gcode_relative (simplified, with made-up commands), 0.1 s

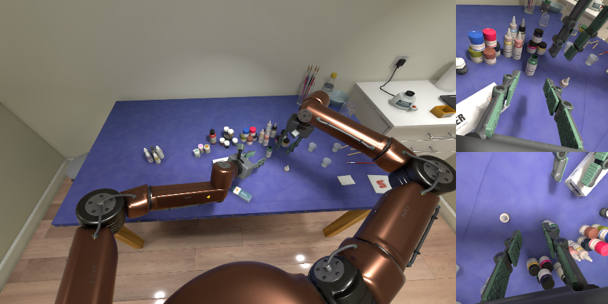R 582 -499 118, 11 17 -98, 68 70 20, 42. L 594 -363 107, 35 -79 -50, -92 -40 0, 50. Camera 189 -32 783, 57 -26 -78, -41 -91 0

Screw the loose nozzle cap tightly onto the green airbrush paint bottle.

T1 G91 G1 X-7.1 Y-1.2 Z-2.3 A-1.9 B-0.9 C11.5 S42.3
